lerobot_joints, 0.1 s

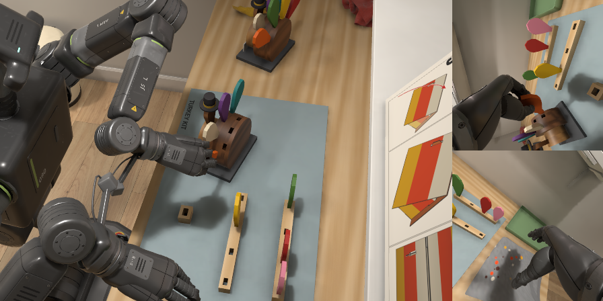R joints 122 65 -72 110 -94 97 -136, 464 -303 292, 0 0 -100, 100 0 0, 96, tips 15 -12 123, 21 106 124, 4 106 125, -13 107 122, -28 104 102. L joints 135 7 -103 111 77 -102 66, 452 37 204, 18 65 -74, -96 28 1, 6, tips 15 -36 125, 21 -57 126, 4 -57 125, -10 -40 66, -21 -39 60. Torso joints 185. Base. Camera 634 -600 1073, -12 61 -78, 98 19 0
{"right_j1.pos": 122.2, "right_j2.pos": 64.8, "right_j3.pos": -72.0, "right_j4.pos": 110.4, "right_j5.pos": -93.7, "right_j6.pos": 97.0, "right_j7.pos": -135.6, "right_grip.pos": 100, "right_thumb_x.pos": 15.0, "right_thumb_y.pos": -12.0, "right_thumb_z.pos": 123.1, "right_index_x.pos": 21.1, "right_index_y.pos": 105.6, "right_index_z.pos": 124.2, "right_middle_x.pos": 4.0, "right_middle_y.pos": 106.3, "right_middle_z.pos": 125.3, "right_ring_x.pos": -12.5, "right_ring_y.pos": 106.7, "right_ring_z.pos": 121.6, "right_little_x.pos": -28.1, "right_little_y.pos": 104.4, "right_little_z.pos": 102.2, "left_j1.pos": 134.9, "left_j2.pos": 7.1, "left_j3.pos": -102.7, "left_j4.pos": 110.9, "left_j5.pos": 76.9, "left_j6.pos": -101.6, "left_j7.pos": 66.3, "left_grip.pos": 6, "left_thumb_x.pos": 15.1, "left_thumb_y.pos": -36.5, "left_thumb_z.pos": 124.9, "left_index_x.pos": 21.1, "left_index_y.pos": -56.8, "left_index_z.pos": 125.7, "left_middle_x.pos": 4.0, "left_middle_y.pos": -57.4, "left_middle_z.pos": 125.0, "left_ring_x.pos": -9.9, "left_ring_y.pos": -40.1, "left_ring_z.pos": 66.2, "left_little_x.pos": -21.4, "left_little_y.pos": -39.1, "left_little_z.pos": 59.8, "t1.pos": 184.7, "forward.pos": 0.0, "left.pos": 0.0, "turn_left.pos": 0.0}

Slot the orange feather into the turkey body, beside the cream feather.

{"right_j1.pos": 122.2, "right_j2.pos": 64.8, "right_j3.pos": -72.0, "right_j4.pos": 110.4, "right_j5.pos": -93.7, "right_j6.pos": 97.0, "right_j7.pos": -135.6, "right_grip.pos": 100, "right_thumb_x.pos": 14.9, "right_thumb_y.pos": -12.0, "right_thumb_z.pos": 123.1, "right_index_x.pos": 21.1, "right_index_y.pos": 105.6, "right_index_z.pos": 124.3, "right_middle_x.pos": 3.9, "right_middle_y.pos": 106.3, "right_middle_z.pos": 125.3, "right_ring_x.pos": -12.6, "right_ring_y.pos": 106.7, "right_ring_z.pos": 121.6, "right_little_x.pos": -28.2, "right_little_y.pos": 104.3, "right_little_z.pos": 102.2, "left_j1.pos": 134.4, "left_j2.pos": 9.2, "left_j3.pos": -105.7, "left_j4.pos": 115.1, "left_j5.pos": 73.8, "left_j6.pos": -101.3, "left_j7.pos": 66.6, "left_grip.pos": 0, "left_thumb_x.pos": 15.1, "left_thumb_y.pos": -42.8, "left_thumb_z.pos": 123.2, "left_index_x.pos": 20.9, "left_index_y.pos": -53.4, "left_index_z.pos": 124.7, "left_middle_x.pos": 4.1, "left_middle_y.pos": -54.9, "left_middle_z.pos": 124.1, "left_ring_x.pos": -10.0, "left_ring_y.pos": -40.4, "left_ring_z.pos": 66.6, "left_little_x.pos": -21.1, "left_little_y.pos": -39.1, "left_little_z.pos": 60.4, "t1.pos": 184.7, "forward.pos": 0.2, "left.pos": 0.0, "turn_left.pos": 0.0}
